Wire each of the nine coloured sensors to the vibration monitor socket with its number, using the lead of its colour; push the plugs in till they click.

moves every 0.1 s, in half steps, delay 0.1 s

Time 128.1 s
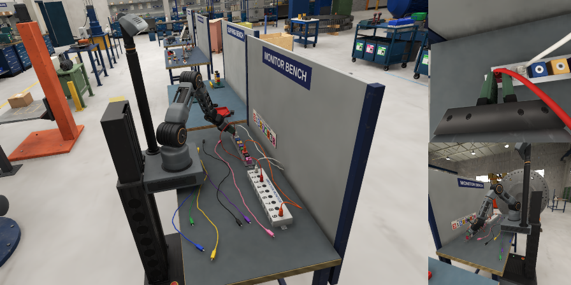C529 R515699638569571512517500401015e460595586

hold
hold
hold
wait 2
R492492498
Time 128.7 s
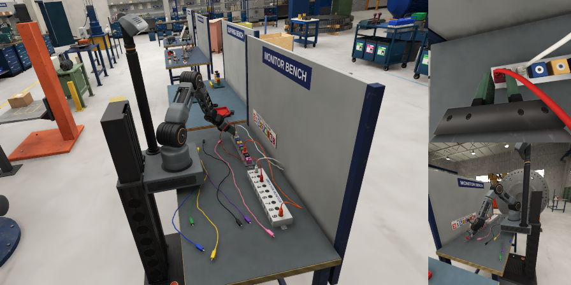C529 R515700637570571512517500401023e460595586

R484482496500498502500
R484472494500486504500
R488466490500472508500
R495460478500466510500
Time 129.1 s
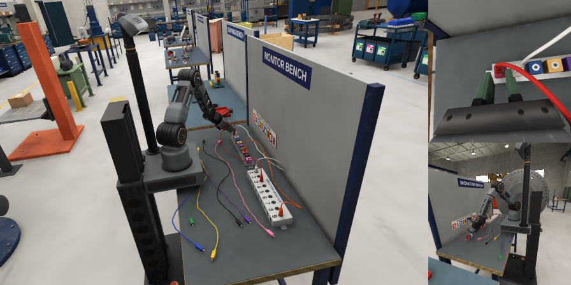C529 R512695636567572517524500403023e459591584

R497456462498464510500
R500450446496464508500
R504448434494464504500
R508446422494466502500
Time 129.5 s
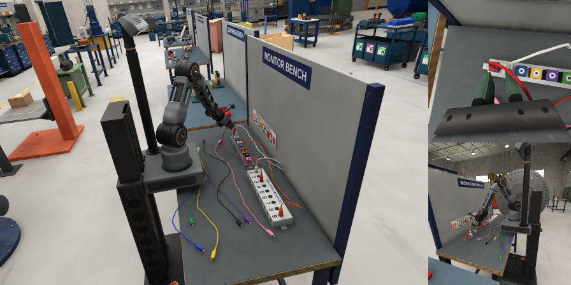C529 R511685627555577532550501413023e459579570

R513448414492470500500
R515450408490472498500
R515456406488476496500
R515462404486480494500
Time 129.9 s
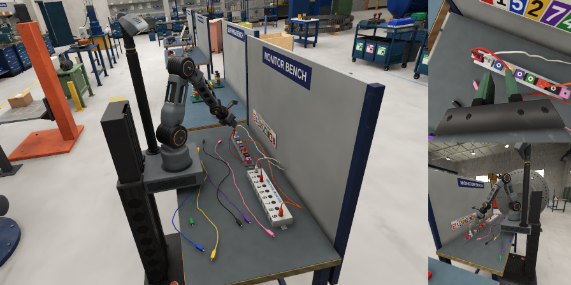C529 R514673608547579539568495427023e455569551

R517466402484482492500
R519470397480484489500
R521476397478486489500
R521480395476490489500
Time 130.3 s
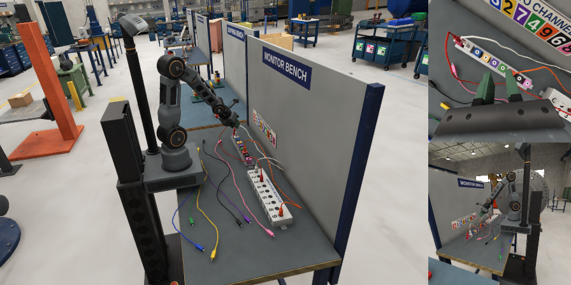C529 R516666589547581536576484438023e446564536

R521484393472492489500
R521486391468492491500
R523490389466494491500
R523494389464496493500
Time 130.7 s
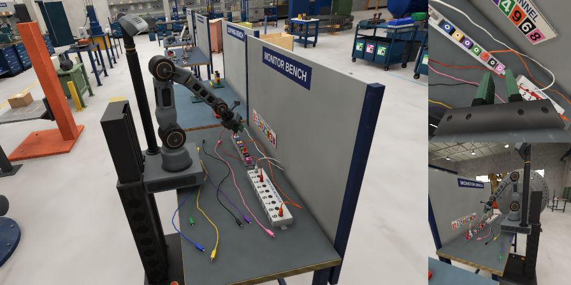C529 R520662563551583521579464451023e438563529

R521494389462496495500
R519496393462496499500
R517500396464496501500
R517504398462494503500
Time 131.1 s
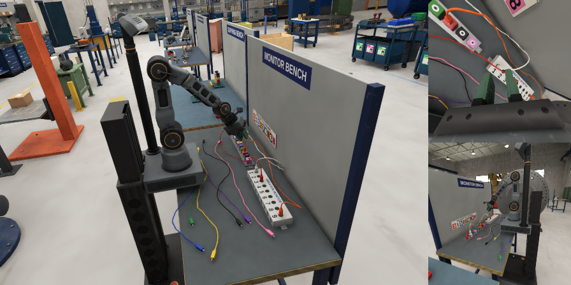C529 R524661539552585500580451466023e435563528

R515506402462494505500
R515510404464494507500
R513512406466494509500
R513516408466492511500
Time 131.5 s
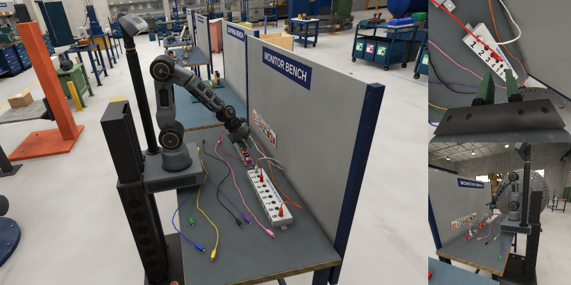C529 R526663517549585479584448484023e439563528

R513520408466492513500
R513524410468490515500
R511526408468488515500
R509530408470488515500
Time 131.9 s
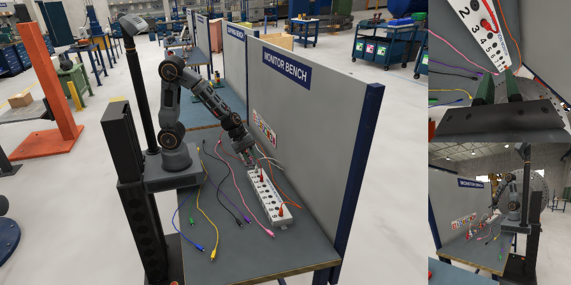C529 R528668497542582461590456503023e449564526

R509536408469486517500
R511542408471484519500
R509546408473482519500
R507550406475480517500
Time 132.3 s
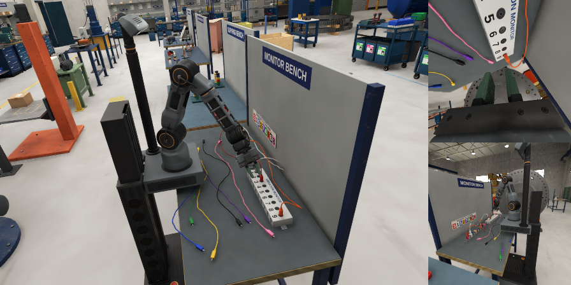C529 R529676476536577448593471522023e462568520

R509554408477480517500
R507560410479478517500
R507562416484478516500
R504560422488478512500
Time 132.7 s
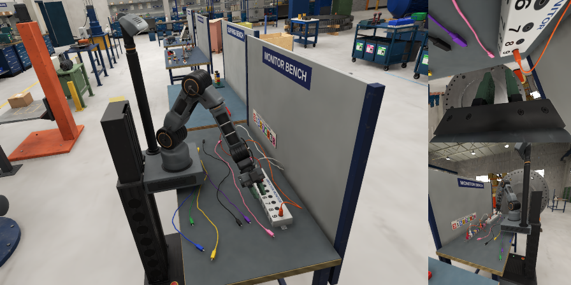C529 R530686458535573442591487538023e475576508

R504556432490480510500
R504550446492482508500
R503542458494486506500
R503524478
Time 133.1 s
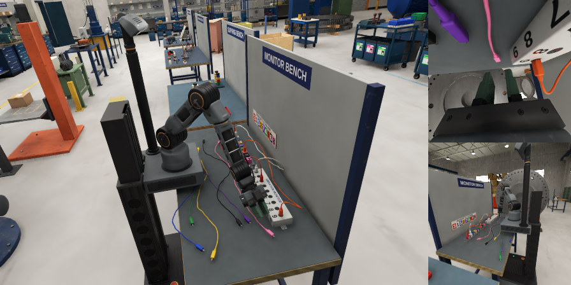C529 R531697443538571441585498553023e481586495

R500508494
R500500500500500500500
hold
hold
hold
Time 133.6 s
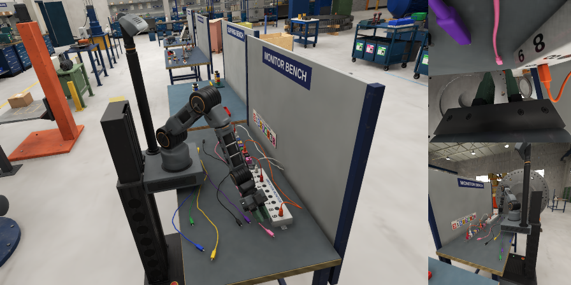C529 R531700440539571441583500555023e482589492

hold
hold
R513516482
R523532467
R521538467
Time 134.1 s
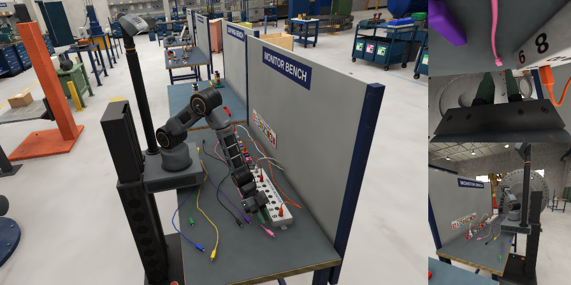C529 R533703437539571441583499555023e483590491

R515532478
R506522492
R502516498
R500508500
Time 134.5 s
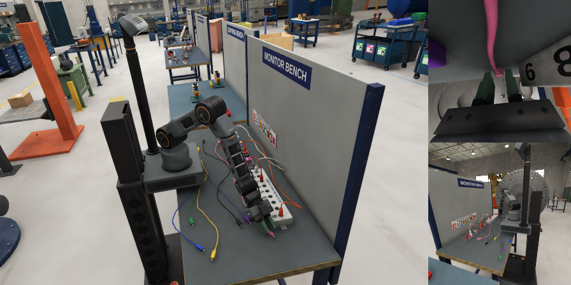C529 R536709433539571441583500555023e487597487

hold
hold
R500500500500500500476
hold
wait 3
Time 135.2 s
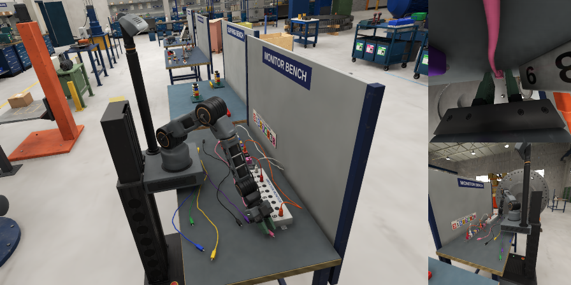C529 R536710433539571441583499555020e487598487

hold
hold
hold
R502474494508510492500
R502450488516518484500
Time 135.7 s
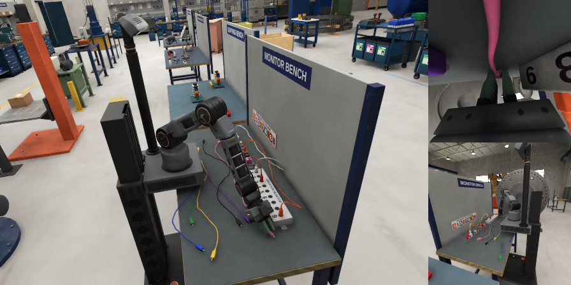C529 R536710433539571441583499555013e487598487

R502440486519520481500
R502442488521520481500
R502446492523520481500
R502448498523520483500
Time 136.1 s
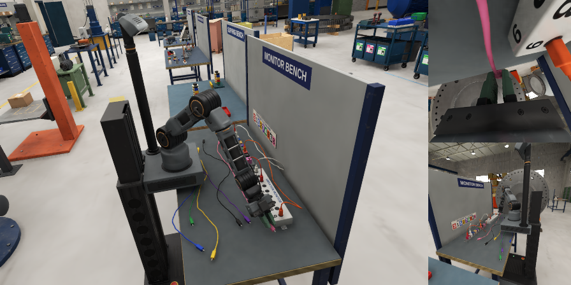C529 R536698431541573445589481541013e481590489

R502452502525520483500
R504456504525522483500
R502462508526522485500
R502464512526520485500
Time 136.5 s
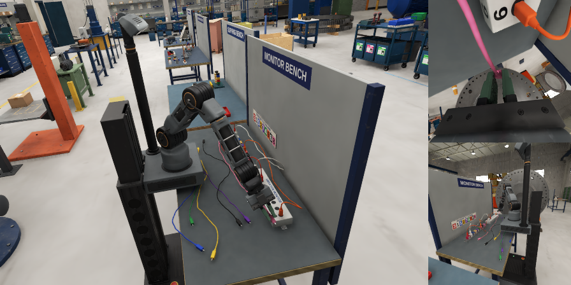C529 R537687431543577452590463522013e475584492

R502468516526520485500
R501474518526520487500
R503478520528518487500
R503482522528518489500
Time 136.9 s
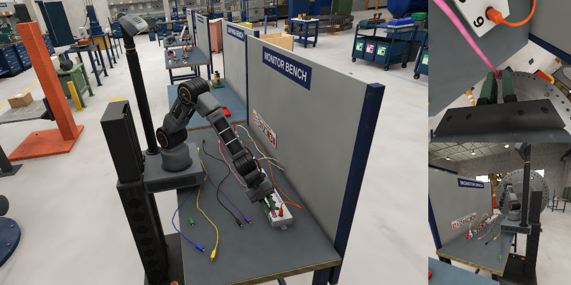C529 R537680434545581462587451498013e471580494

R503486524528520489500
R503488524528520489500
R503494526530518491500
R503496526530518491500
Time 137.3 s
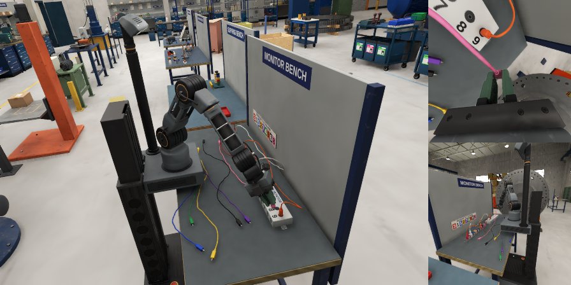C529 R538677439547583471581446477013e469577496

R505498528528518491500
R505502528528518491500
R505506528530518491500
R505508526530518491500
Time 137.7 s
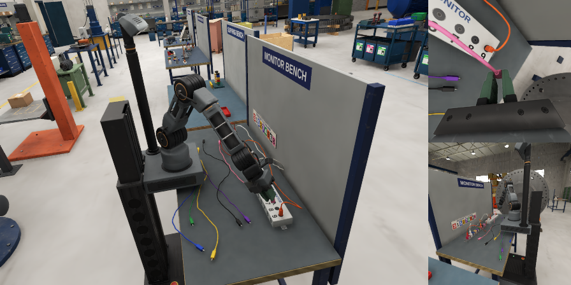C529 R539677445551585485571449452013e468577497

R505510526530518493500
R505512524530520493500
R507514522530520493500
R507516522530520493500
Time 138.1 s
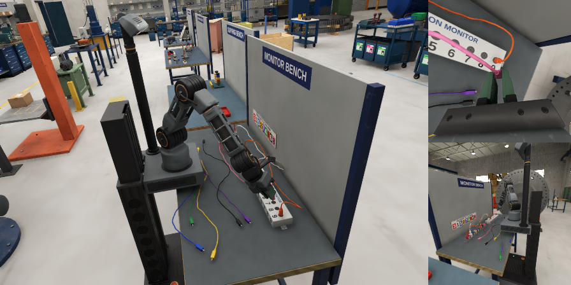C529 R540679451555584497559459431013e469578495

R509518520528520491500
R509520518528520491500
R510522516528520493500
R510522512528522493500
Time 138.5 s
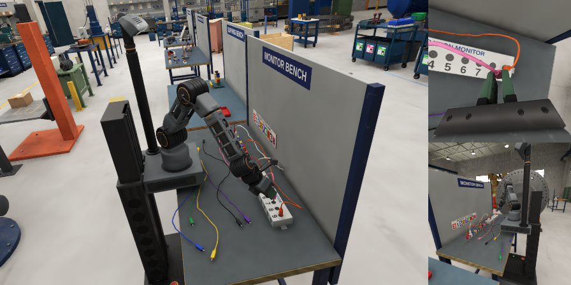C529 R542683456560580506545473415013e471580493

R512524510528524493500
R512526508526524493500
R514530504524524493500
R514528500522522493500
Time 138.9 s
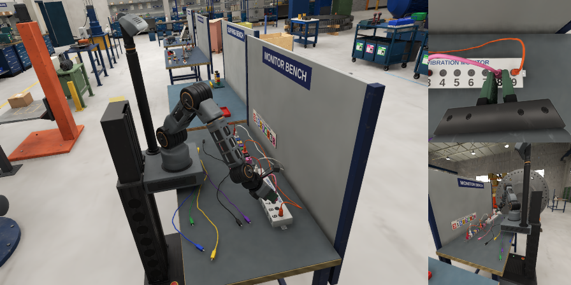C529 R544688458565575511530488405013e474584490

R508516500514514494500
hold
hold
R500500500
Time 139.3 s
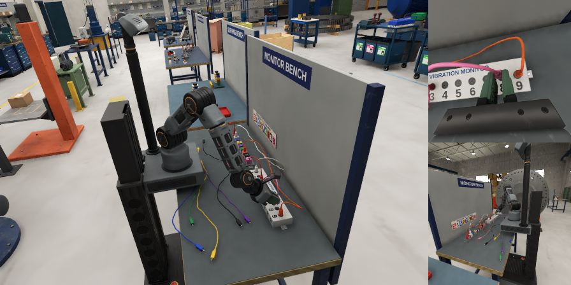C529 R546692458570571512517500401013e477588487

hold
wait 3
R498514500502500498500
R496526500502500496500
R498524498
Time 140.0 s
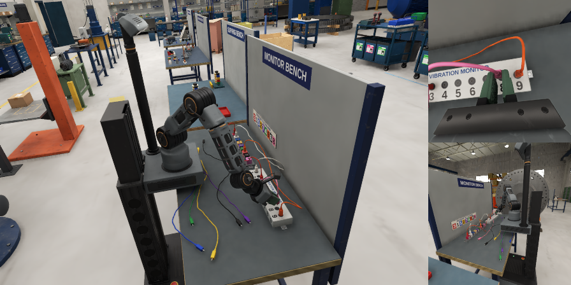C529 R546693459570570512517500402013e477589487

R498518500
R500518500
R500520500498500502500
R498524500498500504500
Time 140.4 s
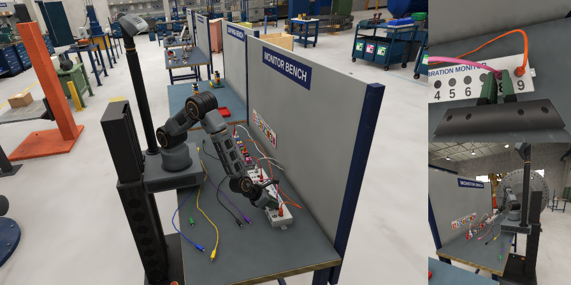C529 R546698458571569513517500402013e479592484

R498534500500502508500
R498540500500502510500
R498546500
R498542500
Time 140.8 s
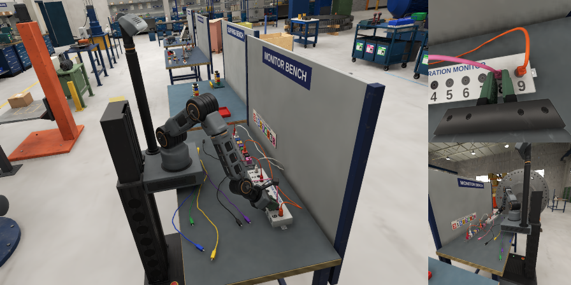C529 R546700458572569512517500402013e480593484

R498542500500500512500
hold
hold
R500518500500502508500
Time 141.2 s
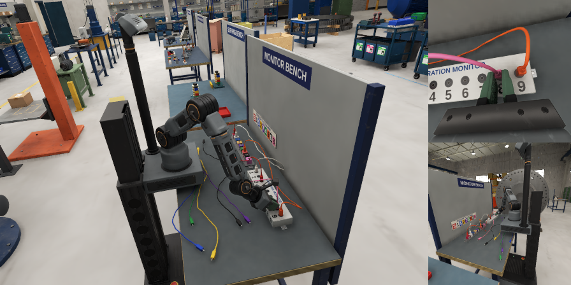C529 R546700458572568513518499402013e480594483

R500500500500502506500
R500494500500502504500
hold
hold
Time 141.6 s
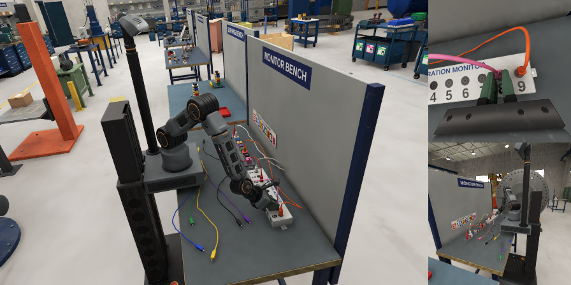C529 R546700458571569512517500401013e479593484

R500498500500500500511
R500500500
hold
hold
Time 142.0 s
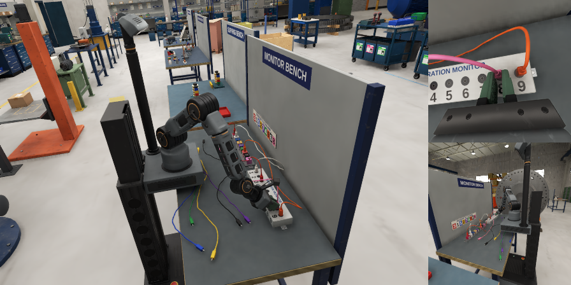C529 R546700458571570512517500401013e480593484

hold
R500502500
hold
hold
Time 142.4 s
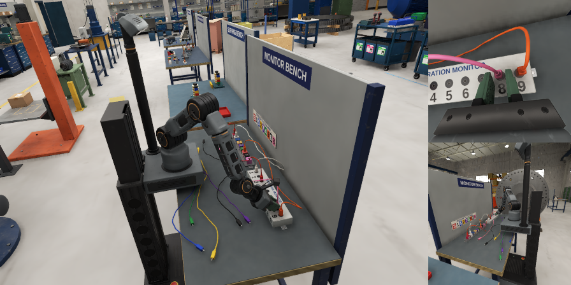C529 R546700458571570512517500401024e480593484

hold
R492492498
R478482495
R456464491
R438446490
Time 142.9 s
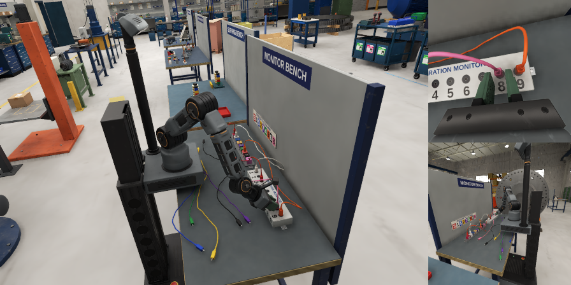C529 R544698458571570512517500401024e478591484

R438428490
R448416490
R454410493
R458416495
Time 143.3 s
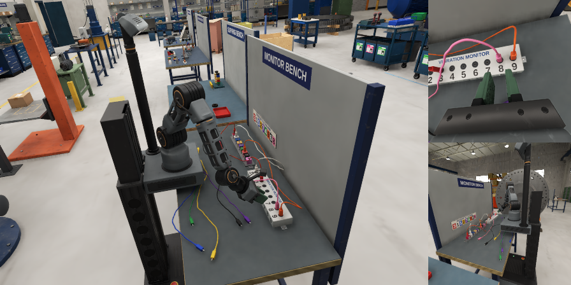C529 R532683456571570512517500401024e466580489

R474450497
R492486498
R502500498
hold
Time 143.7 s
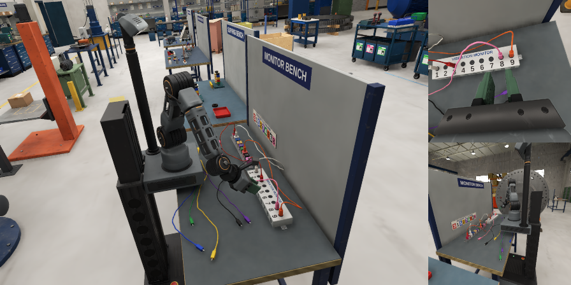C529 R526672455571570512517500401024e458573495

hold
hold
B496500500
B484500501
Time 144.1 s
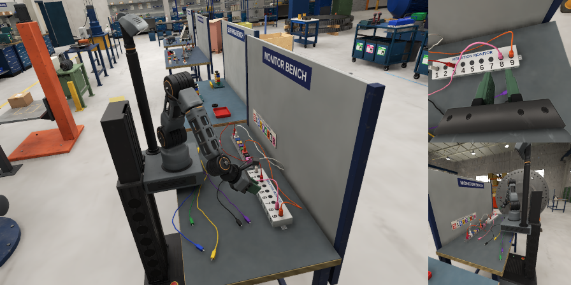C529 R526672455571570512517500401024e459573495

B469500501
B456500501
B449500500
B449500500
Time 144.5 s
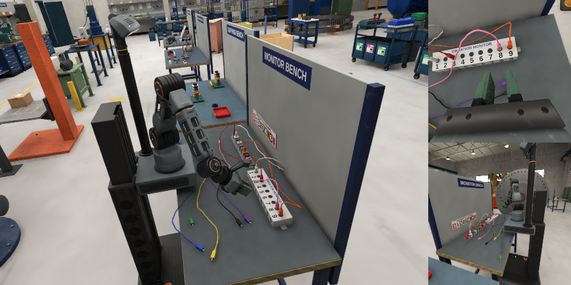C529 R514672453571570512517500401024e447573493

B454500500
B465500501
B480500501
hold
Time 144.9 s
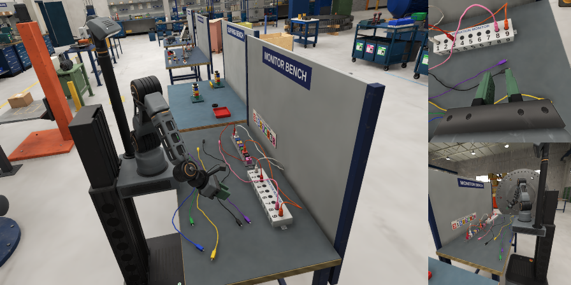C529 R494672449571570512517500401024e427573490

hold
hold
hold
hold
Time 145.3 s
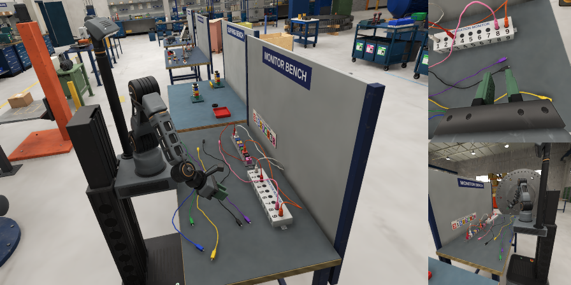C529 R493672449571570512517500401024e426573489

hold
hold
R509500522508514500500
R522502547514528498500
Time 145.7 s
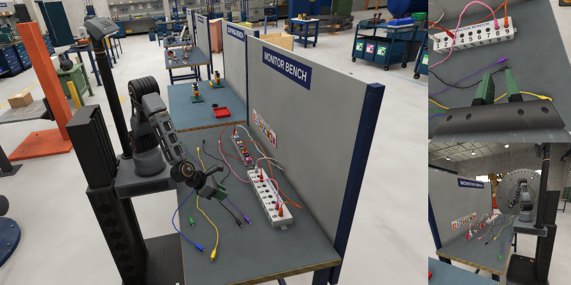C529 R493672449571570512517500401024e426573489

R526502561516532499500
R524502565518532501500
R522502567520532501500
R522502575520532503500
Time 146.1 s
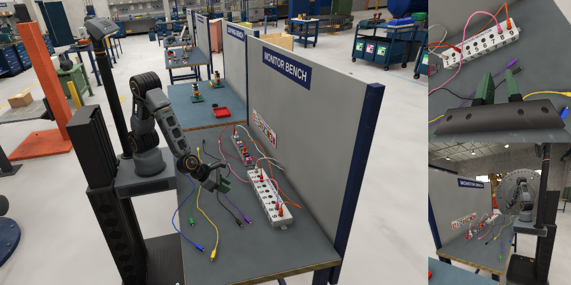C529 R498672461573568504494512401024e427571497

R517502583520530505500
R515502591520528505500
R515502597522528507500
R513502600522526509500
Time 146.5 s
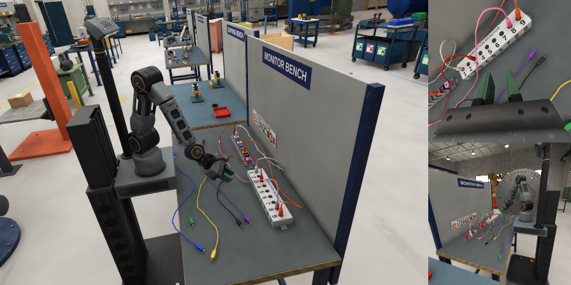C529 R502673479571570497471526408024e426568507

R509502604524524509500
R505504604524522509500
R502504606524520511500
R498504608524518511500
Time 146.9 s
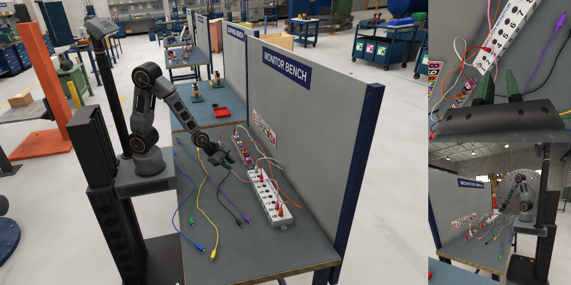C529 R504673502565576497452538421024e425566516

R496502610526516513500
R494504610526516515500
R494504608526514515500
R492506610525514517500
